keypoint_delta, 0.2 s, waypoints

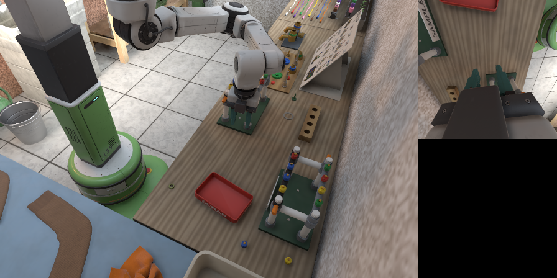R 112 657 682, 0 100 0, -94 0 34, 39. Base. Camera 837, 1 74 68, 100 -1 0

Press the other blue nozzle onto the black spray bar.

R500511444501501501500501498 B500500500
